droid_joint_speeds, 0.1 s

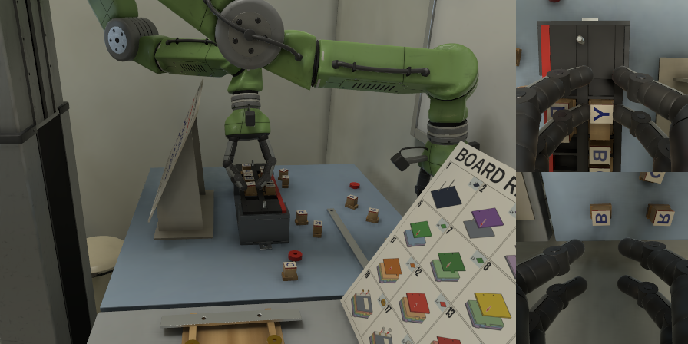R joints 6 36 7 44 154 93 56, 658 -252 95, 15 1 -99, -1 100 1, 27, tips 18 -21 146, 18 21 146, -18 21 147, -18 -22 146. L joints -36 -36 59 70 43 -93 61, 338 -74 101, 4 -36 -93, -100 2 -5, 15, tips 19 16 147, 18 -15 147, -18 -16 147, -18 16 147. Torso joints 831. Base. Camera 259 -884 434, 11 93 -36, 99 -11 2

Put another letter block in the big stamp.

[0.00, 0.00, 0.00, 0.00, 0.00, 0.00, 0.00, 0.79, 0.000, 0.000, 0.000, 0.000, 0.000, 0.000, 0.000, 0.000, 0.000, 0.000, 0.000, 0.000, 0.00, 0.00, 0.00, 0.00, 0.00, 0.00, 0.00, 0.86, 0.000, 0.028, 0.001, 0.000, -0.024, 0.000, 0.000, -0.025, -0.001, 0.000, 0.020, -0.007, 0.000, 0.000, 0.000, 0.00]
